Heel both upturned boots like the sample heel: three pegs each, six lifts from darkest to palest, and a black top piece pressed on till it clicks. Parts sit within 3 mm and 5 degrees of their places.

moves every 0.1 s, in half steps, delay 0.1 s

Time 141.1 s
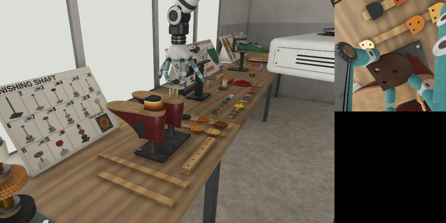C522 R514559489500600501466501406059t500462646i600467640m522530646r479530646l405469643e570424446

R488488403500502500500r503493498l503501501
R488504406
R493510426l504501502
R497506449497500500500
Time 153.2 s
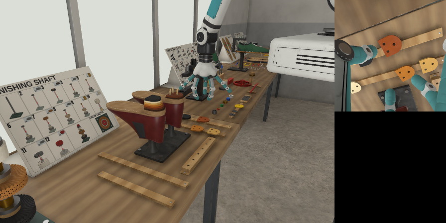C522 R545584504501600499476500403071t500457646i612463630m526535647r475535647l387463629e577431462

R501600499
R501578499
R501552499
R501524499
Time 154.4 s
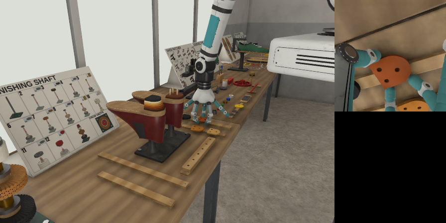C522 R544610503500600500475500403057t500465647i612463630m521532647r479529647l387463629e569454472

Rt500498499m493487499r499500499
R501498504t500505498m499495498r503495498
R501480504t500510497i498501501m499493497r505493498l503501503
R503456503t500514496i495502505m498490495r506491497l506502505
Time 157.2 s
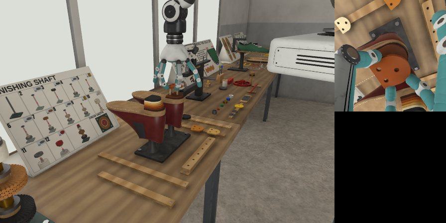C522 R510558464499600500466500406053t500466647i590471645m519529647r481528647l411471645e569418433

R504510499503490503500
R503512500501502501500
R503516500501512501500
R501516499501516501500
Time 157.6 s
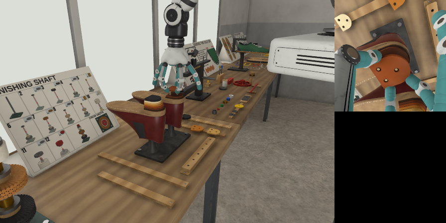C522 R510561464498600502469501405053t500466647i590471645m519529647r480528647l411471645e568418433

R501516499500512500500
R503514500
R504508502
hold
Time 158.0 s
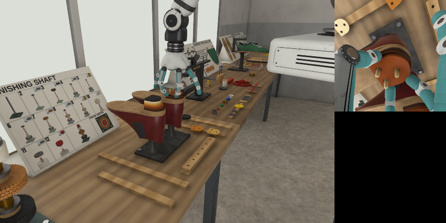C522 R510565464498600502463501407053t500466647i590471645m519529647r480528647l411471645e566421434

R503498500
hold
hold
Rt500510497m498494498r502492498
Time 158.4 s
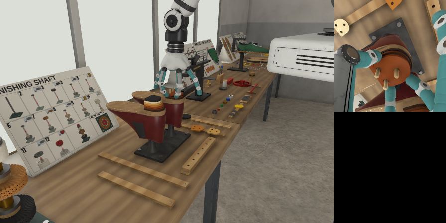C522 R510565464498600502463501407053t500466647i590471645m518529647r480528647l411471645e566421434

R503500500t500503499m499498499r501497499
Rt500499500m500501500r500501500
hold
Rm501501500r499501500
R503494500t500499500
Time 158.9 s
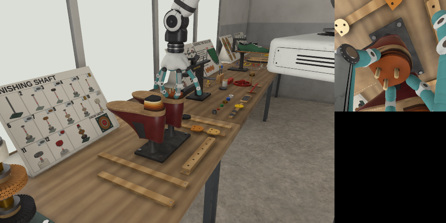C522 R510565464498600502463501407056t500464648i590471645m519530647r480529647l411471645e565421435

R501474499499500499500t500497500m503502500r498502500
R507454502497498497500t500494499i508498496m505504500r496504500l492498496
R533452519497490497500i513496493r496505499l484495491
R562462536497484497500i513496492r497503499l484495490
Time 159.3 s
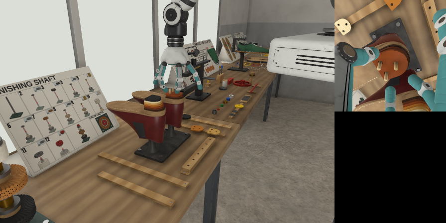C522 R511559465499600501464501407064t500459647i594470643m522533647r477532647l407470643e568418434

R582482550499478499500i512496491l486496490
R589506554500476500500i511496491l491497493
R581538551500478500500i508497494l494498495
R565564539500482500500i505498496l497499497
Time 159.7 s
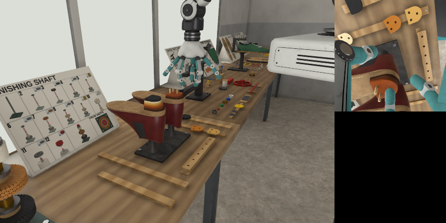C522 R528558475499600500480500402069t500457647i609465632m524535647r475534646l389464631e577414437

R539590522501490499500
R517602509
R504608502i501500499
R503608497
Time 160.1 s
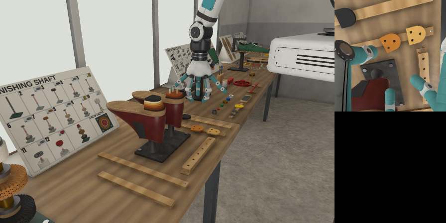C522 R535578480500600500487500401069t500457647i611464631m524535647r475534646l388464629e572423448

R501604499
R503598500
R503576500
R503552500
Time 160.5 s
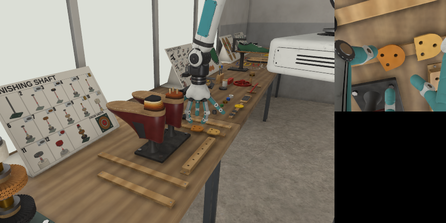C522 R535601480500600500486500401069t500457647i611464631m524535647r475534646l388464629e562440456

R501524499
hold
hold
R504498499
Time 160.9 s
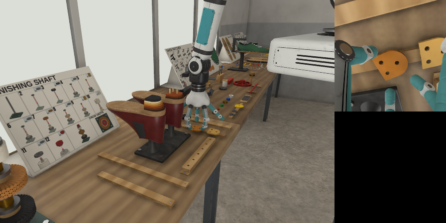C522 R534606480500600501486501401069t500457647i611464631m524535647r475534646l388464629e559446458

R503502500t500502500m499497500r501499500
R503516500t500505500m497494499r503496500
R503530500t500509500m495492500r505493500
R503522500t500510500m494491500r506492500
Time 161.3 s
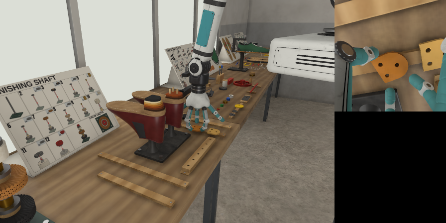C522 R535609479500600500486500401062t500461647i611464631m522531647r476532646l388464629e559448458

R501506499499500501500t500511500m493491500r507491500
R501498499t500501499m498498499r503496500
R503498500500500500500t500504498i501499499m498497498r501498499l501500501
Rt500508496i499500501m497494497r502496497l504501504
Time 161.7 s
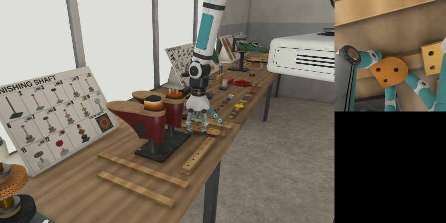C522 R535610479500600500486500401051t500466647i611464631m519527648r480527648l388463629e558450459

R503496500t500511496i495502504m496493497r503494497l506502505
R503478500i493503506l506502505
R503452500500502500500i494502505m496492497r504493497l506502505
R501424499500506500500i494502505l506502505
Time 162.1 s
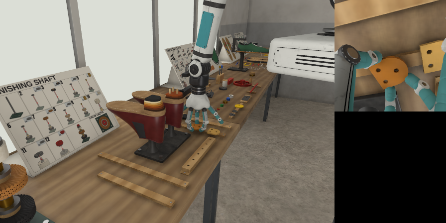C522 R535607480500600500486500401050t500467647i606466636m518526647r480527647l394465635e559449459

R501406499500508500500i494502504l506502504
R503396500500508500500i496501503m496494498l506502504
R503392500500508500500i498501502l506502504
R503390500499508499500i497501502l507502504
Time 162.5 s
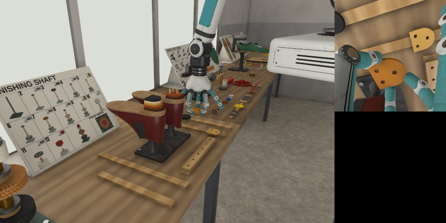C522 R535587479500600501481501402048t500468646i600468640m518525647r480527646l401468640e565433453

R501392499499508499500i499500500
R493394495499508501500
R481402488499510501500i498500501m496495497r504492497l503501502
R455428471499510499500i495501503l504501502
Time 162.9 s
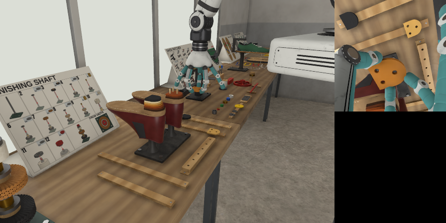C522 R533564479499600500474500403048t500468646i598468641m518525647r480527646l407469643e576417443

R430460455499510499500
R416490449500510500500m497495498l501501500
R419506449500508500500l501501500
R438510459499506501500
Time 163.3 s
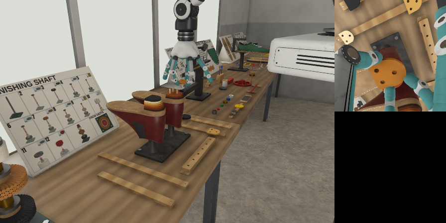C522 R517557469500600501467501406048t500468646i594469643m518525646r480527646l410471645e574415436

R462506473
R484500488
R497498497
hold
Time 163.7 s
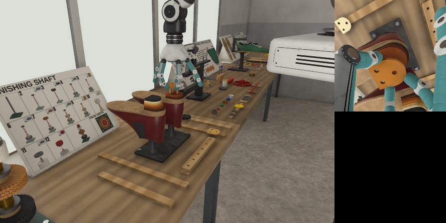C522 R509558465500600500465500406048t500468646i593469644m518525646r480527646l411471645e569418433

hold
hold
R507504499501492501500
R511512498501484501500
R510516496501486501500
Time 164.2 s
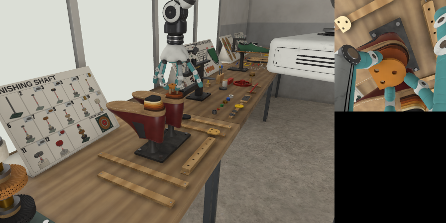C522 R510559464499600500469500405048t500468646i593469644m518525646r480527646l411471645e569418433

R506516497
R504516499500496500500r503492497
R503516500
R503510500
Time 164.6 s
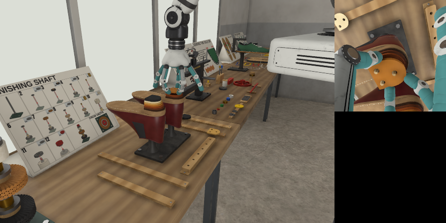C522 R511563464499600501475500403048t500468646i593469644m518525646r480527646l411471645e567419434

R503502500
R503498500
hold
Rt500507498m498496499r503494498
Rt500502499m499499499r501498499
R503500500t500499500m500501500r500501500
hold
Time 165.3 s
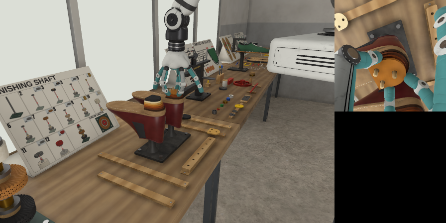C522 R511564464499600501475500403049t500467647i593469644m518525646r479527646l411471645e566420435

Rm501501500r499501500
Rt500499500
R503494500t500497500m502503500r498502500
R503476500500498500500t500493500i506498496m505507500r497505500l492497496
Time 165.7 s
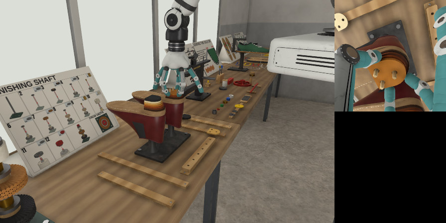C522 R511564464499600501475500403052t500466647i593469644m519526646r478528647l411471645e566420435

R508456500i511497493m505506500l487496492
R539454508499502499500t500497500i512497492r499503500l487496492
R574466514i511497492l487496491
R597484521499504499500i508497493
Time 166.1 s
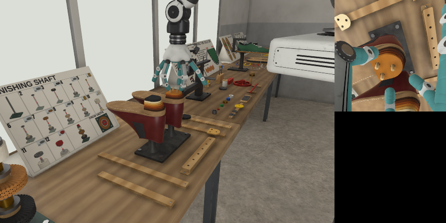C522 R514557465499600500475500403065t500459647i603467638m523532646r476533647l400468639e571416433

R605498521500504500500i506498494l493497494
R608506521500504500500l494498495
R607514520501504499500
R591538518i506498494
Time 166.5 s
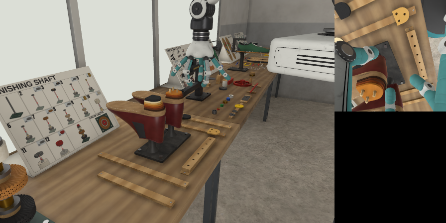C522 R536556469499600500472500404066t500459647i608465633m524533646r476533647l390464631e583409434

R572566514499502499500
R542590508499502499500
R515602502i504499496
R503606500
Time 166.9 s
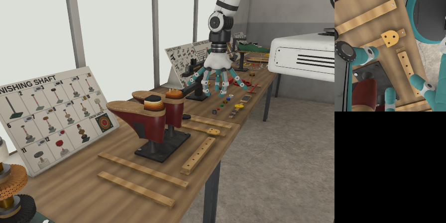C522 R551570472500600499470499405066t500459647i610464632m524533646r476533647l387463629e581414443

R501606499
R504604499
R503596500
R503574500
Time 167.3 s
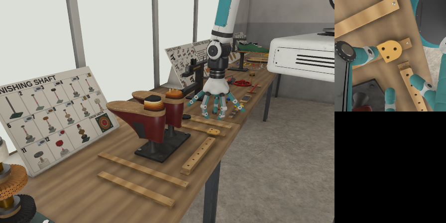C522 R551594472500600499470499405066t500459647i610465632m524533646r476533647l387463629e569432455

R501550499
R501524499
hold
hold
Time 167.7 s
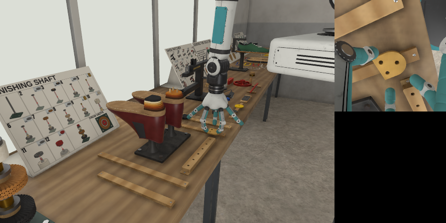C522 R551606472500600499470500405066t500459647i610465632m524533646r476533647l387463629e564443460

R501516501t500502500i503499497m499499500r501498500
R501532501t500506500m497496500r503496500
R503524500t500509500m495494500r505493500
Rt500510500m494492500r506491500
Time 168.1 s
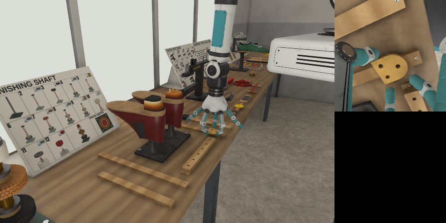C522 R551610472500600500470500405062t500462647i610465632m523532646r477532647l387463629e562446461

R501498499501500501500t500511500m494491500r507491500
Rt500501499m497495500r501499499
R503498500t500505497i502499498m499498498r502497497l501500501
R503496500t500509496i499500500m497496497r503495497l505502505
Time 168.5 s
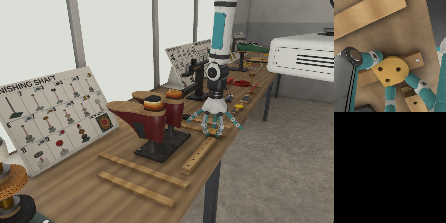C522 R551610472500600500470500405049t500468648i610464632m519526648r481527648l387463629e562447461

R503476500t500511495i496501503m497495496r504493497l506502505
R503452500t500510496i494502505l506502505
R503424500500502500500i496501503l506502505
R503404500i498501502m497494498l506502505
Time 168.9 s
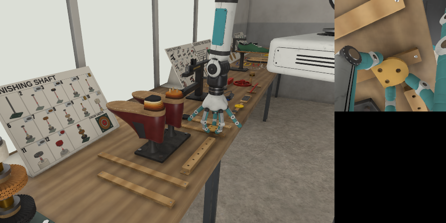C522 R551605472500600500470500405048t500469646i603466637m519527646r481527646l393465634e564442460

R501394499i499500501l506502505
R501392499500502500500l506502504
R503390500i499500501l503501502
R501390501499502499500
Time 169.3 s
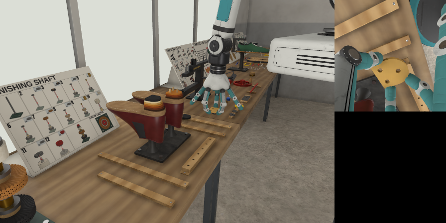C522 R551583472499600501469501405048t500469646i600467640m519527646r481527646l400468640e574423450

R490394498r503492497l502501501
R473402494499502499500
R442428490l503501501
R414460486500502500500l503501502
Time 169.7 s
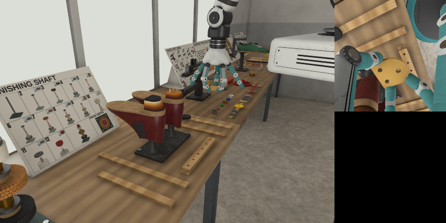C522 R548561471500600501467501406048t500469646i600467640m519527646r481526646l403469642e586409437

R399488481m498494498l504501502
R396504480499502501500
R398510482
R406508482499502501500l502501501
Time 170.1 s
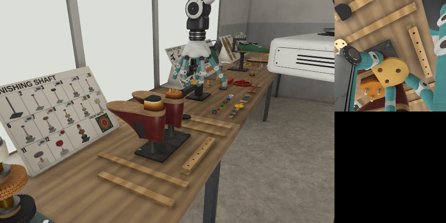C522 R527556468500600501466501406048t500469646i600467640m519527646r481526646l407470644e578412434

R427506485
R452504489
R479500495l502500501
hold
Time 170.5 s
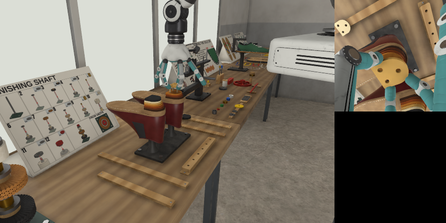C522 R510558465501600500465500406048t500469646i600467640m519527646r481526646l409471645e569418433

R503498500
hold
R503500500
R503504500501500504500
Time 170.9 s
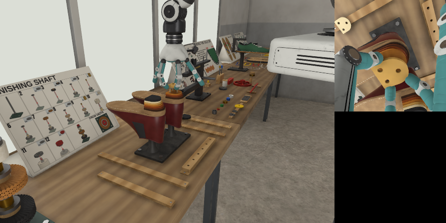C522 R509558465500600500465500406048t500469646i600467640m519527646r481526646l410471645e568418433

R504510502
R504512502
R503512500501500501500
R503512500501498501500
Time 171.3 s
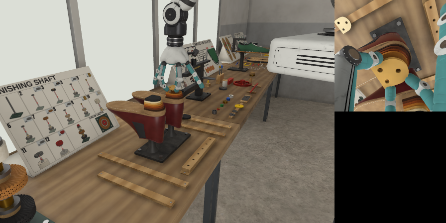C522 R509561465498600501465500406048t500469646i600467640m519527646r481526646l410471645e568419434

R504512499m498493498r502492497
R503508500500498500500
R503502500
hold
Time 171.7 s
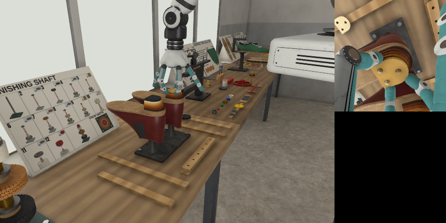C522 R509563465498600501466500406048t500469646i600467640m519526646r481526646l410471645e567420435

hold
R503500500t500505498m499497499r501496499
Rt500501500m500500501r501500500
Rt500499500m500501500r500501500
Rm501501500r499501500
Rt500499500
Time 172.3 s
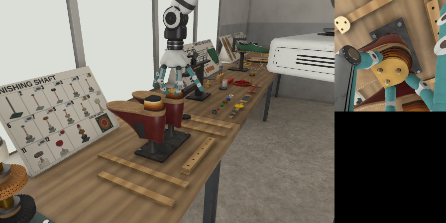C522 R509563465498600501466500406050t500468647i600467640m519527646r481527647l410471645e566420435

R503496500m501501500r499501500
R503476500t500495500i501500499m503504500r497503500l498500499
R501458507499500499500t500494500i507498495m504505500r497504500l488496493
R490458536i508498494m503503501r498503500l484495490
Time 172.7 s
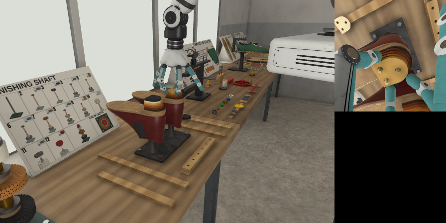C522 R509561465498600501466500406054t500466647i599468640m520529646r479529647l410471645e567419434

R475472571500498497500i508497494l484495489
R467490595i507498494l489496491
R465500602499498499500i504499496l492497493
R466506600500496500500i504499496
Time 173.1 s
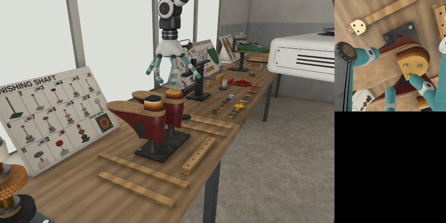C522 R504556478500600500467500405063t500461647i609465633m523532647r477532647l393465634e567422439

R467514595501496501500
R473540581
R480568561l499500499
R490590533
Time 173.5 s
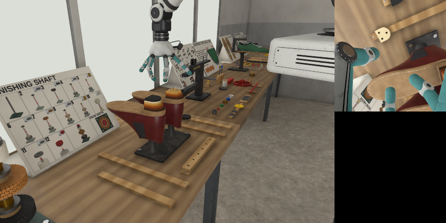C522 R497560499500600500469500405063t500461647i612464630m523532647r477532647l388463630e562435450

R498600510
R503606500
R503606497
R503610492r498508502
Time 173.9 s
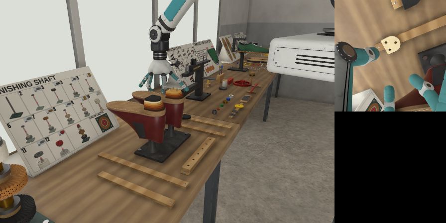C522 R496581505500600500469500405059t500461647i612464629m523532647r478525645l387463629e556451457

R501606486
R500574494
R503550497r500500499
R504524502
